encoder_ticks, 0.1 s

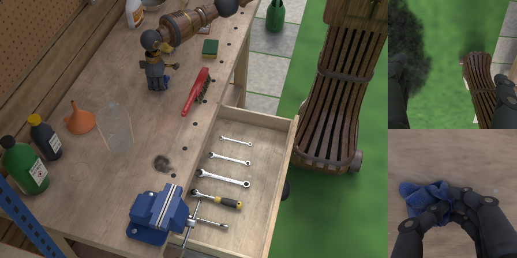R joints 33 54 48 43 -94 -47, 488 -728 189, 1 0 -100, 97 25 1, 5, tips 0 -14 145, 23 3 146, 0 9 148, -23 2 146. L joints -10 141 120 -47 58 -68, 435 370 454, 0 0 -100, 0 -100 0, 126, tips 0 76 145, 23 -74 147, 0 -74 147, -23 -74 147. Torso joints 791. Camera 1517 -176 1350, -58 -23 -78, -32 95 -5
2418,2661,2598,2542,979,1514,5,0,-14,145,23,3,146,0,9,148,-23,2,146,1936,3654,3417,1513,2704,1274,126,0,76,145,23,-74,147,0,-74,147,-23,-74,147,791

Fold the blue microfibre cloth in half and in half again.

2424,2661,2593,2540,978,1512,0,0,-7,142,23,2,145,0,2,145,-23,-1,145,1935,3656,3417,1515,2703,1273,126,0,76,145,23,-74,147,0,-74,147,-23,-74,147,790
